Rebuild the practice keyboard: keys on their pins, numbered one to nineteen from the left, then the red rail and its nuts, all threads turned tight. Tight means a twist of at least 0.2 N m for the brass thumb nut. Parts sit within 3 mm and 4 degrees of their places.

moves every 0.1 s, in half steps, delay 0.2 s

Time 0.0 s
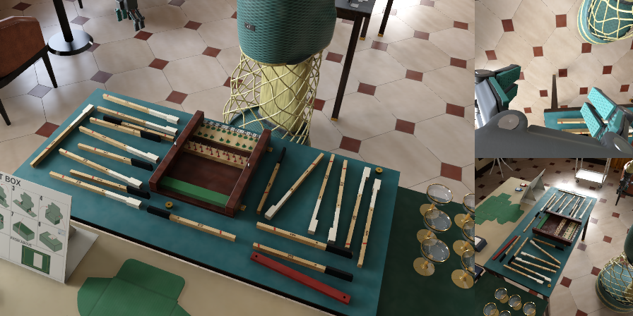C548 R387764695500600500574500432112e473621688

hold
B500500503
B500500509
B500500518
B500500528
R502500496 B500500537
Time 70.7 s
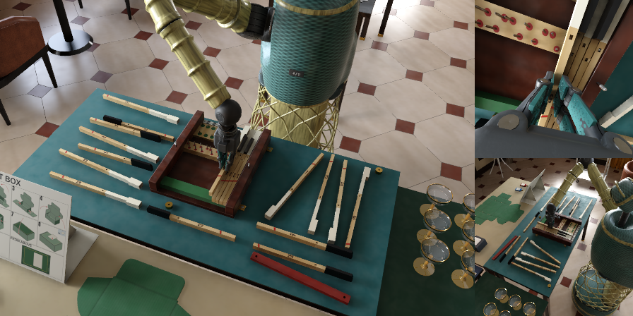C548 R498795511499600495593499464012e435661583

hold
R500508500
R500518500500502500510
R500514500500502500507
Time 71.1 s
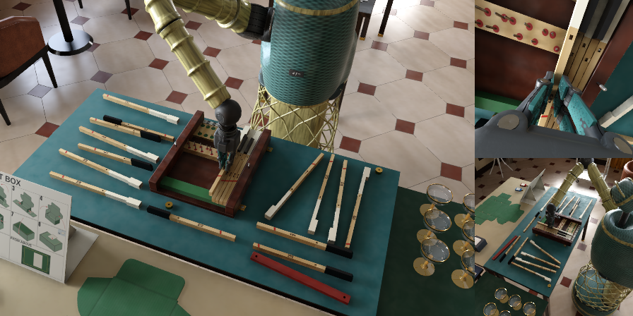C548 R498795511499600495593499464012e435662583

hold
hold
R500498500500500500507
R492482501500504500500
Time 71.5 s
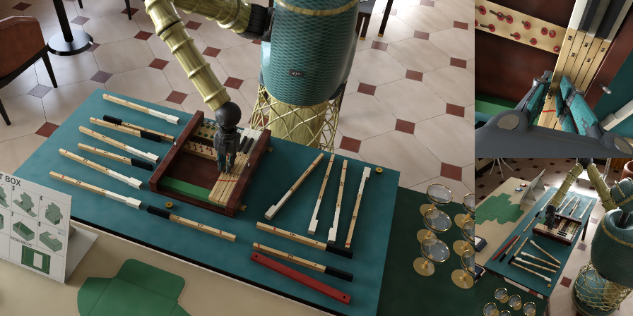C548 R498797511499600495593499463019e435662582

R479468507500508500500e484490533
R451468515500520498500e468494552
R420480521500534498500e457500565
R398492525502542498500e453506575
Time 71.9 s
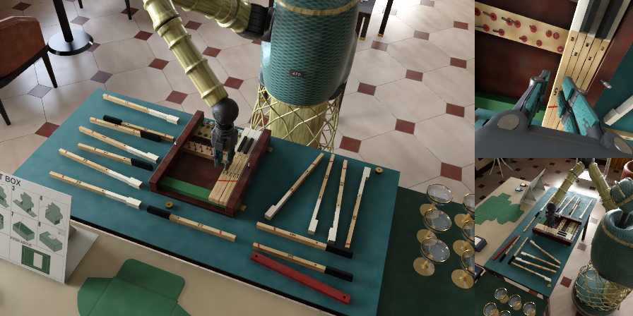C548 R492792513499600495590499456026e432661589

R390496527502546498500e455510575
R388496526502546498500e457510575
R386498530502548500500e461512573
R386500530502548500500e465514574
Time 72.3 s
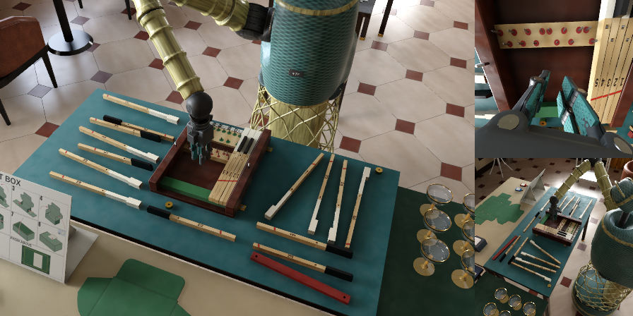C548 R472791517500600496573497432026e423662601

R386500528502548500500e469514570
R386498528502548500500e474514564
R386498528502548500500e476514560
R388498528502546500500e480514557
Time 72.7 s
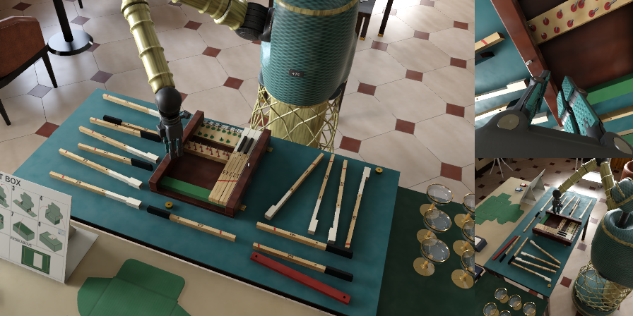C548 R447791523500600498545498410026e415666618

R388500528502546502500e482514551
R388500526502546502500e485514545
R392500527502546502500e487514537
R394506527502544502500e490514529
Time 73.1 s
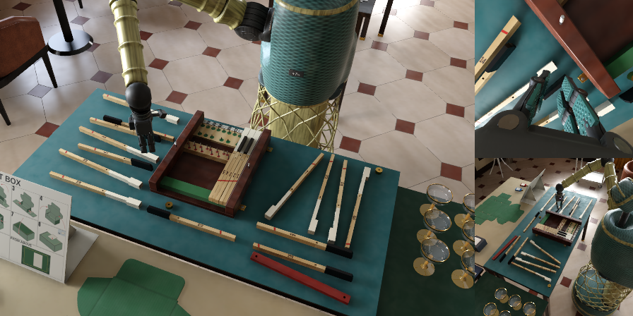C548 R419791530501600498507498400026e408671633

R398510523502542502500e491514521
R406516522502538502500e491516511
R416524520502534502500e492516505
R443532514502524502500e492518495
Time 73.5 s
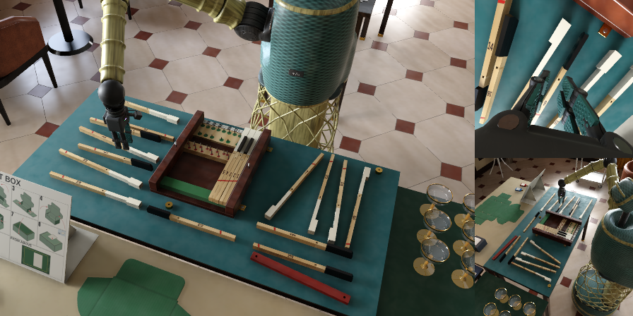C548 R397794535501600500475500403026e406675639

R469534508500514502500
R488522501500506502500
R498506500
hold
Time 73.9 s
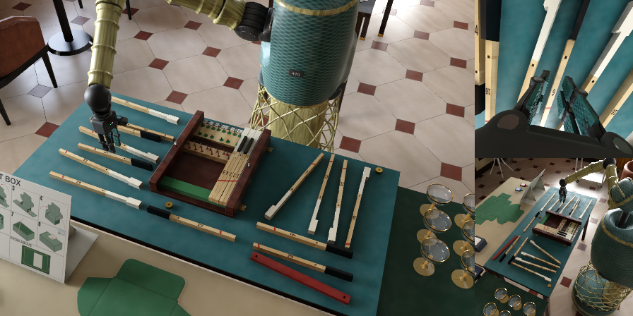C548 R388800537501600500463500407026e404678639

hold
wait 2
R502498498
hold
hold
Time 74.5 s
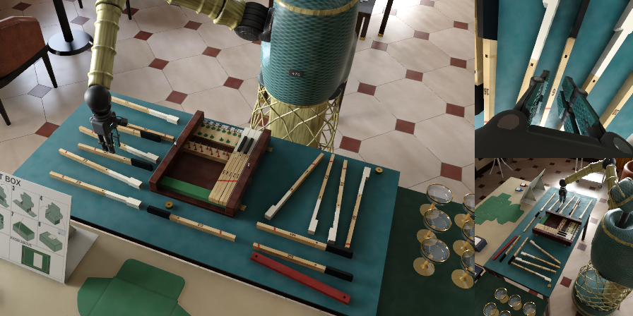C548 R388800537500600500463500407026e404678638

R502498500
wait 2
R486516499500502500500
R474534500
R478544500
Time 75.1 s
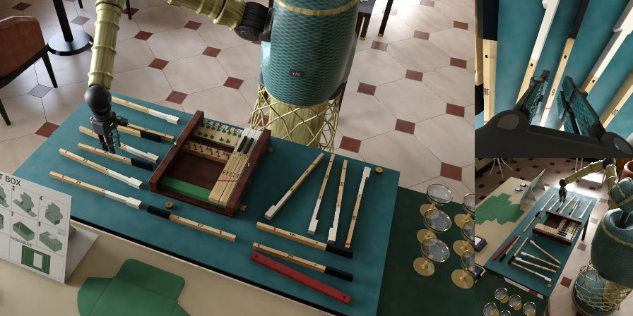C548 R388800537500600500463500407026e404678638

R488540499e491522489
R498522500
hold
hold
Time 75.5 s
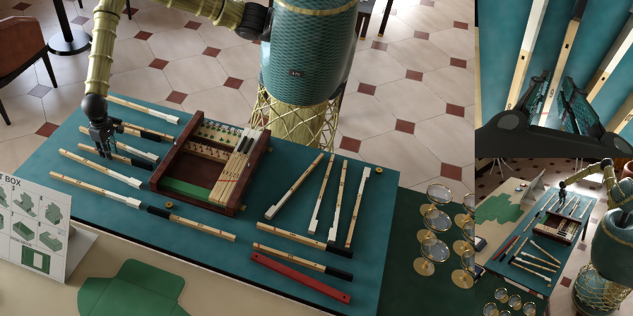C548 R383810537500600501463501407026e402683634

R502498500500500500474
hold
hold
hold
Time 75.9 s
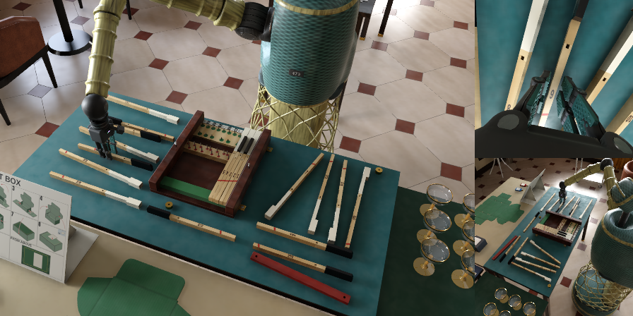C548 R383810537500600500463501407012e402683634

hold
hold
R502472500
R506444498500498500500e506480522
R524418496500490500500e512468527
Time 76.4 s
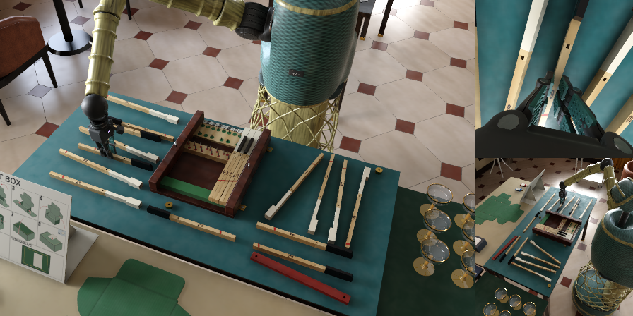C548 R383808537500600500463500407012e403682635

R549408489500482500500e516460525
R578418479500470502500e517460513
R602436473500460500500e518464497
R614460472500454500500e517470483
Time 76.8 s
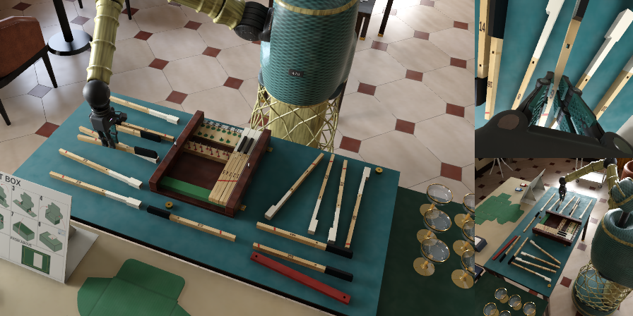C548 R390792535500600499472499404012e405677640

R618476470500452500500e514476475
R620488470500450500500e514480465
R622494468498450498500e515484457
R625498466498450498500e518484449
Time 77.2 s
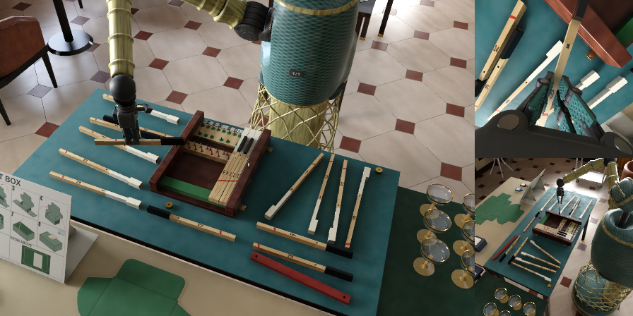C548 R415784529499600499507499400012e409669637

R624500468498450500500e520482441
R622500468498450500500e522486437
R622500468498450500500e527484434
R622500468500450500500e531486430
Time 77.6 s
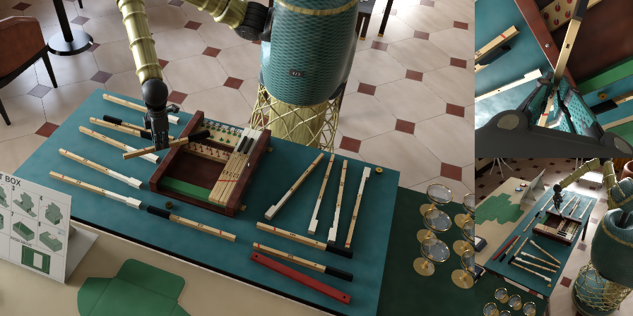C548 R442784523498600498543499410012e413665625

R624500468498448500500e535486426
R622500468498450500500e537488424
R620502470498452500500e541490423
R614508470500454500500e541496423
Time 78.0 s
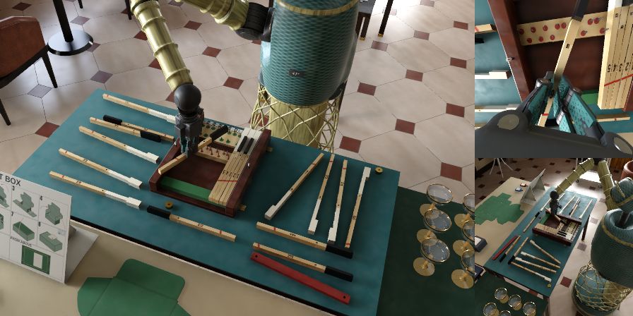C548 R468784516498600496574499432012e421661610

R602514473500458500500e541500427
R569526481498472500500e528506442
R541534491498484500500e515512457
R516524495e505512478
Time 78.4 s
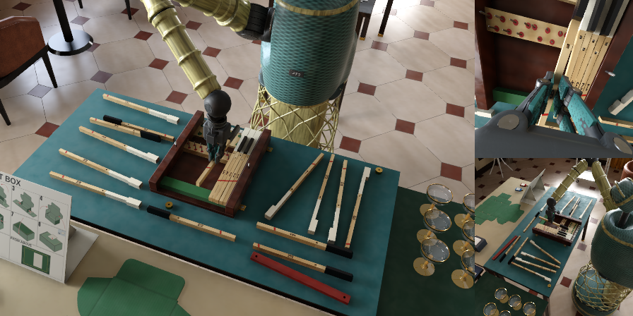C548 R492787511498600495592500460012e432659590

R506508498500498498500e500506494
hold
hold
hold
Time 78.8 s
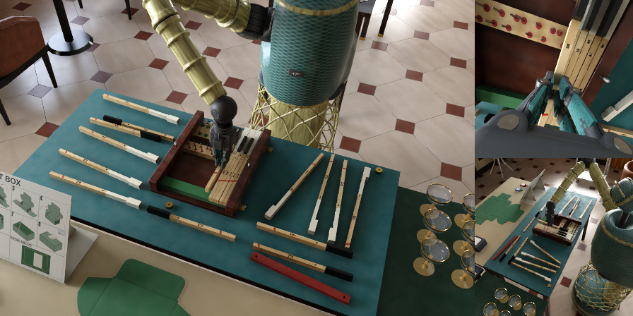C548 R494790510499600495593499463012e433660587

R498500500
R498502500
R498506502
R498512502
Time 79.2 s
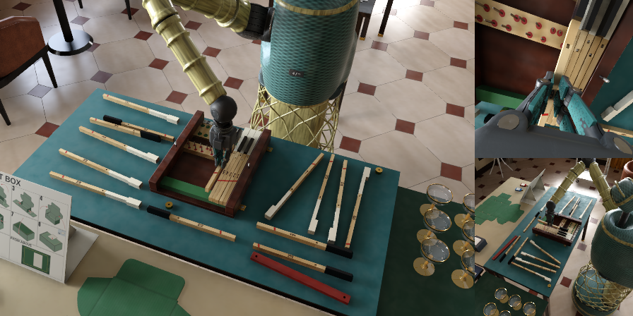C548 R494790510499600495593499463012e433661587

R500516500
R502516500
R502514500
R500510500
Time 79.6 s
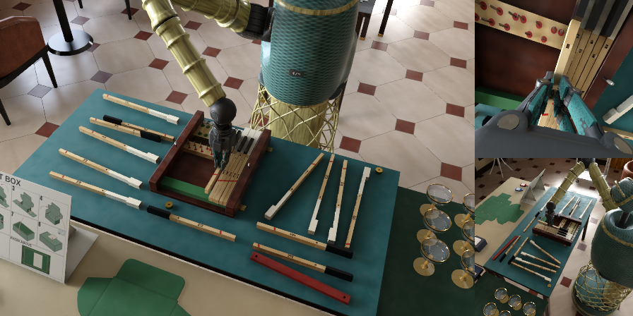C548 R494793510499600495593499463012e433661586

hold
hold
hold
hold
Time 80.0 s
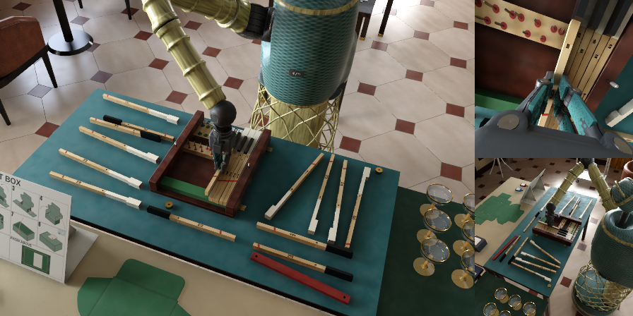C548 R494794510499600495593499463012e433662585

hold
R500500502
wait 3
R502508500
R502516500500498500510
R500514500500498500507e496510494
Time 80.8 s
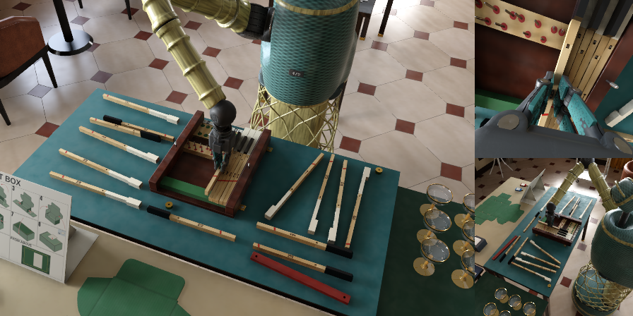C548 R494795510499600495593499463012e433662585

Re496506500
hold
R502496500500500500507
R504478500500498500500
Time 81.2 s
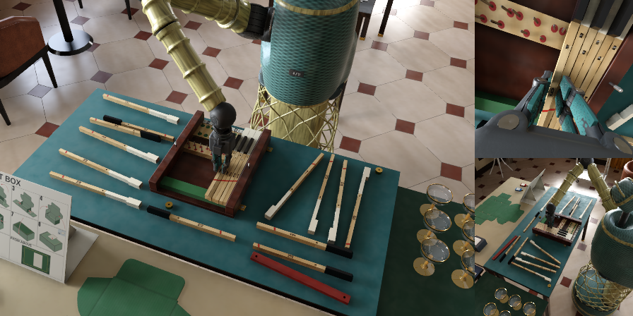C548 R494797510499600495593499464019e433663584

R510458501500490502500e499486516
R532456498500466502500e504490506
R554468498502442502500e511498487
R570482497504426504500e518506469
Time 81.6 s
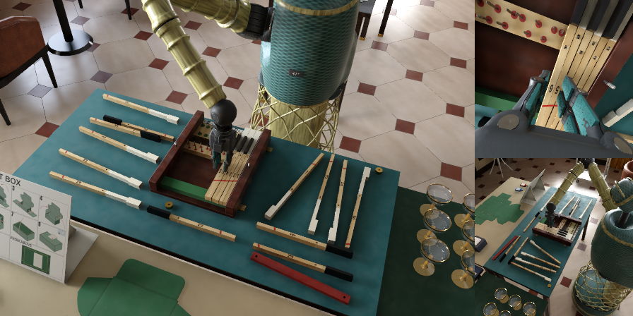C548 R495791511499600495595500470026e433661586

R577490495504420504500e521510459
R577494495504416502500e523514455
R576498497504414502500e525516456
R576500497504416502500e527518454
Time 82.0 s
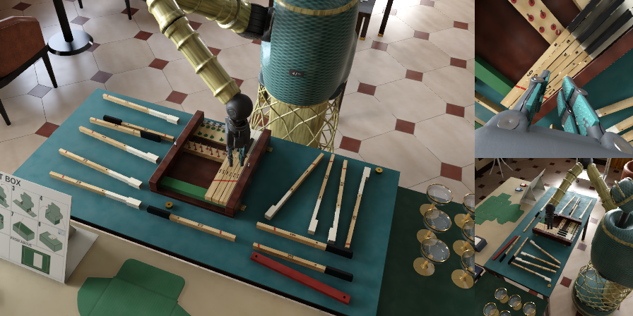C548 R510787510498600496597503526026e438663578

R578502497504416500500e527522452
R579500495504416500500e527522452
R578502497502414500500e531522452
R576504497502416500500e533524454
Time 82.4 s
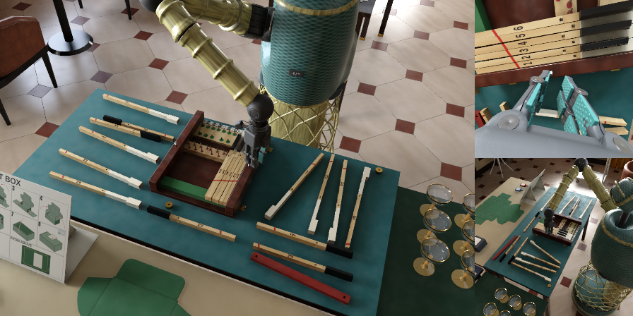C548 R525787510499600497568503573026e443665570

R576504497502416500500e535526452
R578506497504414500500e537528450
R579508495502416500500e539530451
R579514495502416500500e539532451
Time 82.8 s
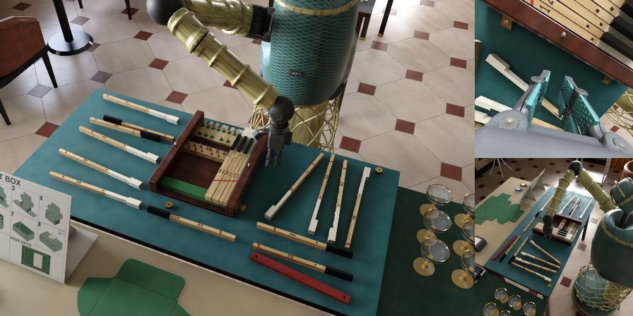C548 R542787509499600498510502600026e451670560

R576518497502418500500e544536449
R570528499502424498500e541540453
R560538498502432498500e539542457
R540542499502454498500e530538466
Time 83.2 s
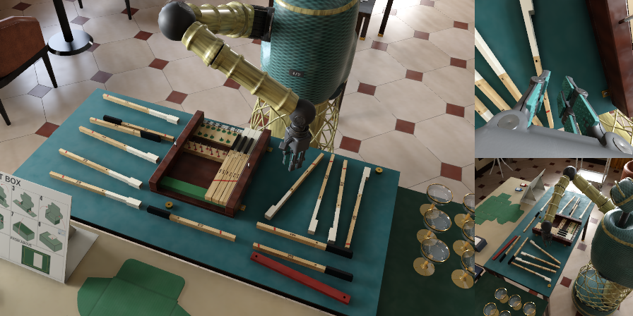C548 R561791508499600499442501582026e463680546

R522542500500476500500e518532475
R508528501500490500500e505518488
hold
hold
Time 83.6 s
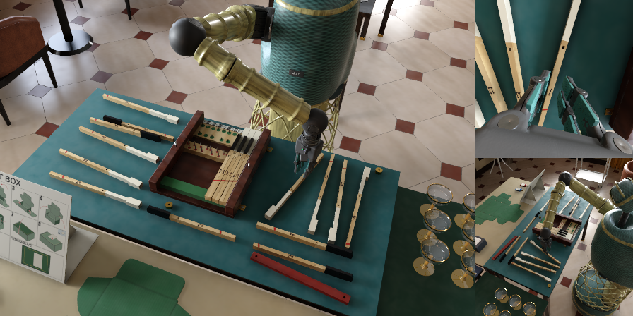C548 R568799508500600500421500562026e468685541

hold
R505516508
R509534515498502500500
R509540513
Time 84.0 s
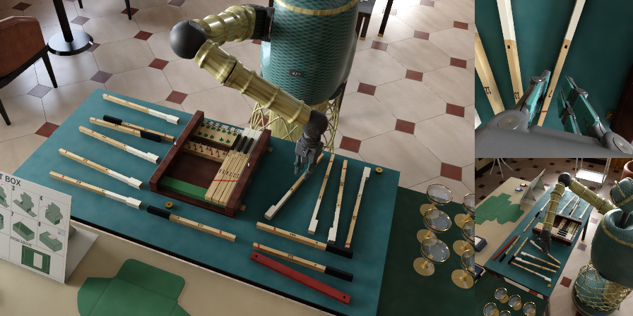C548 R569800508500600500421500561026e468687540

R504534506e505522488
R500520502
R500508500
hold
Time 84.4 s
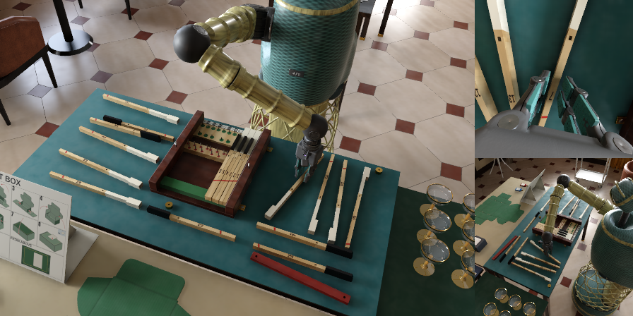C548 R570808511500600499421500561026e470689538

R502498500500500500474
R500498500
hold
hold
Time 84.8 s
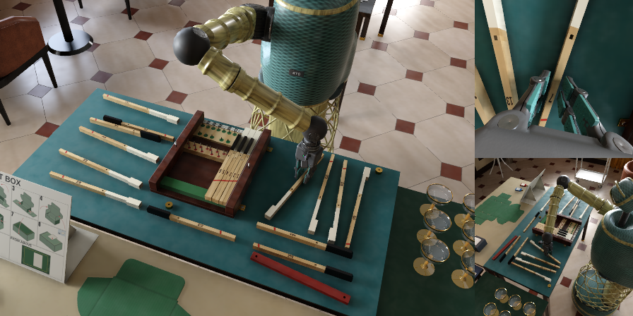C548 R570809511500600499421500561026e470690537

hold
hold
R500476500
R496448500500504500500
R484426503500516500500e476458530
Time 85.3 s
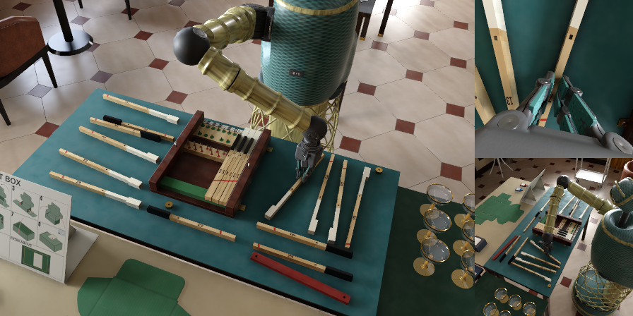C548 R570808511500600500421500561012e470689538

R472418504500530500500e465454540
R460428503500544500500e463452546
R450446503500552500500e463456546
R446462502498556500500e461464545
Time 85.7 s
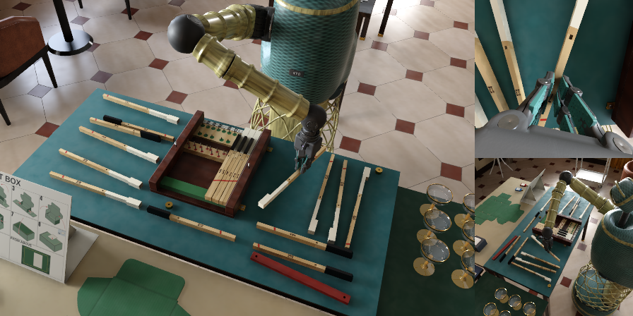C548 R567794511501600499429501570012e465681544

R446472502498556502500e467468542
R446478502500558502500e469472540
R446482500500558500500e471474538
R446488502498556500500e471476538
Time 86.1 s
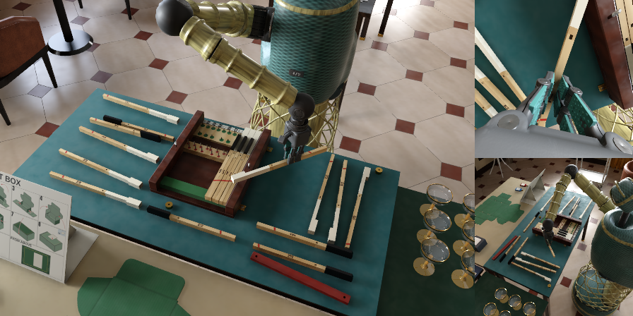C548 R554784511500600498469502595012e455672556

R446490504498556500500e473478538
R446494504498556500500e473482536
R446494502498558502500e475482536
R446496502498556500500
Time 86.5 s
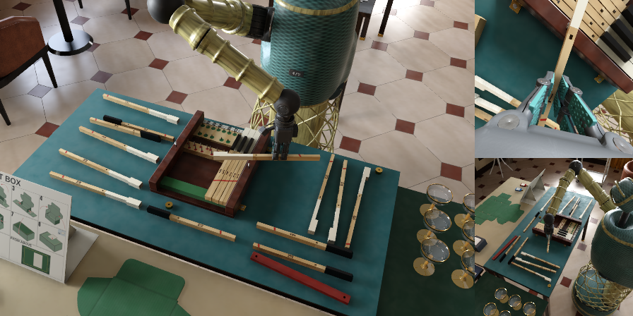C548 R543782512500600498506502600012e449668562

R446498502498556500500
R446498502500556500500e480484533
R448498502500556500500e478488533
R446500502498556500500e480488535
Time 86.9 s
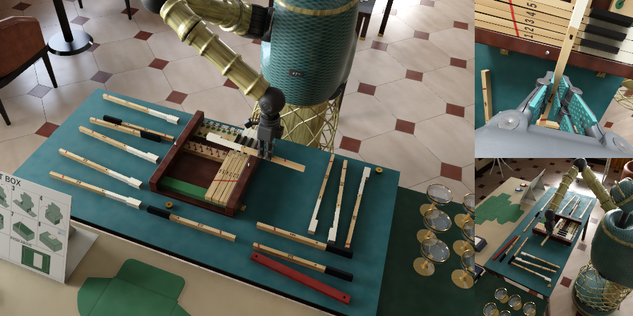C548 R530781512500600497553503585012e442664572

R446500502498556500500e482488535
R448498502498556500500e482488533
R446500502498558500500e484488533
R446502502498558500500e484490533
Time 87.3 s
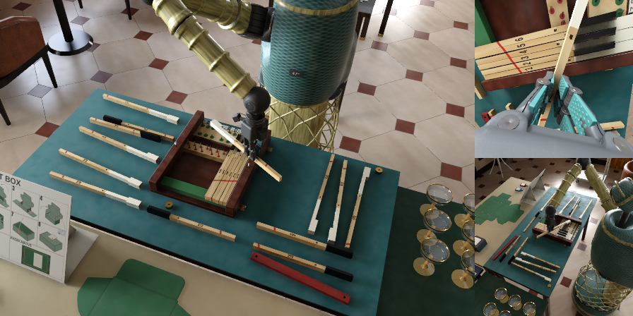C548 R518782513500600496583502555012e437661580

R446504502498556500500
R446504502498556498500
R446504502498556498500e484492531
R446508502498556500500e486496525
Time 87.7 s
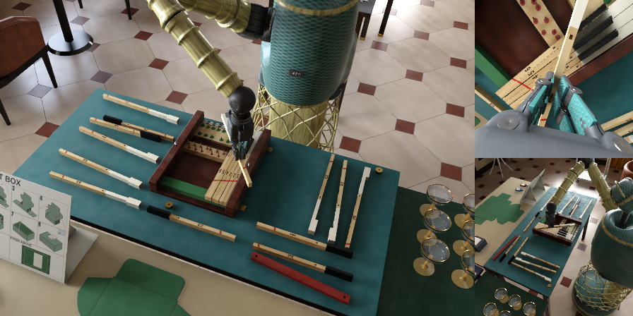C548 R506782513499600495599502514012e434659587

R448512502498554500500e491496521
R460520503498544500500e493500512
R472522502500530500500
R486516501500516500500
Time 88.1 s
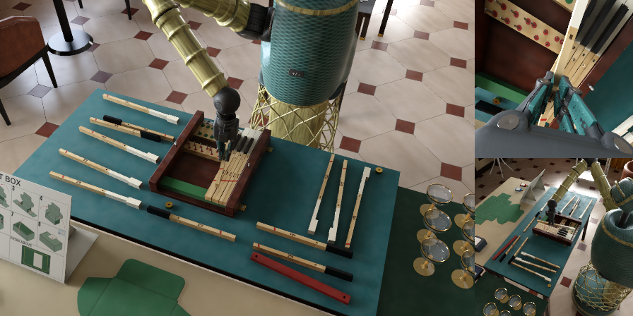C548 R495784513499600495597500477012e431659591

hold
hold
hold
R500506500
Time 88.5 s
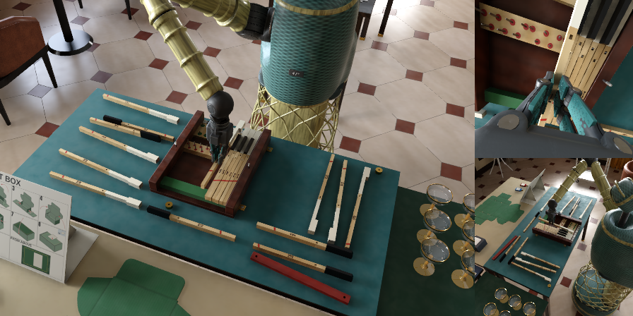C548 R491788513498600495593500463012e431659592

R500514500500498498500
R502520500
R502522500
R502520500
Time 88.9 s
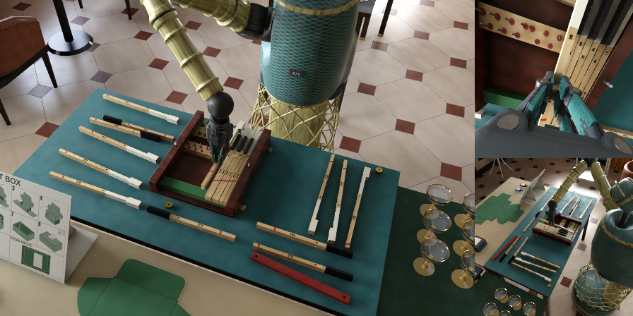C548 R491789513499600495593499464012e431660591

R502516500
R500508500
R500502500
hold
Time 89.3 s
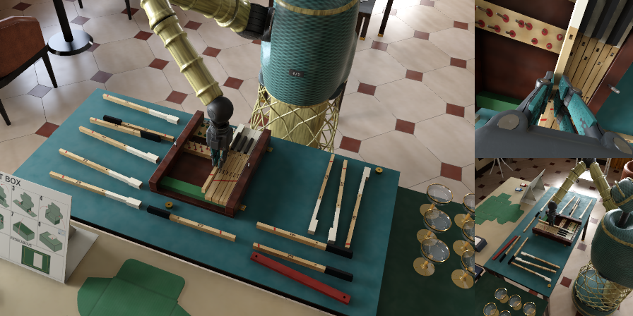C548 R491794513499600495593499464012e431661589

hold
R500510500
R500518500500500500510e499510490
R502514500500502500507e499510492
